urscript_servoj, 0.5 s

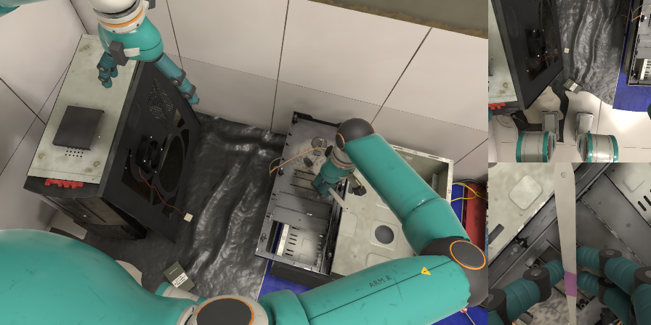R joints 91 82 -63 94 82 -73 -102, 573 -356 303, -7 -1 -100, -74 67 5, 8, tips 0 -12 145, 12 12 146, -12 12 146. L joints 142 44 -55 102 -76 114 3, 506 9 665, 0 0 -100, 0 -100 0, 126, tips 0 75 145, 12 -74 147, -12 -74 147. Torso joints 18. Camera 205 -245 1163, 39 12 -91, 29 -96 0
servoj([1.5811, 1.4231, -1.0929, 1.6465, 1.4331, -1.2760, -1.7719]) # right
rq_move(239) # right
set_thumb([0.000, -0.012, 0.145]) # right
set_index([0.012, 0.012, 0.146]) # right
set_middle([-0.012, 0.012, 0.146]) # right
servoj([2.4726, 0.7734, -0.9529, 1.7770, -1.3288, 1.9859, 0.0553]) # left
rq_move(0) # left
set_thumb([0.000, 0.075, 0.145]) # left
set_index([0.012, -0.074, 0.147]) # left
set_middle([-0.012, -0.074, 0.147]) # left
set_torso([0.018])

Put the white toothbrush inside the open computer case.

servoj([1.5655, 1.4607, -1.0774, 1.6493, 1.4547, -1.2656, -1.7718]) # right
rq_move(255) # right
set_thumb([0.000, -0.006, 0.142]) # right
set_index([0.012, 0.008, 0.144]) # right
set_middle([-0.012, 0.008, 0.144]) # right
servoj([2.4734, 0.7728, -0.9530, 1.7774, -1.3288, 1.9862, 0.0563]) # left
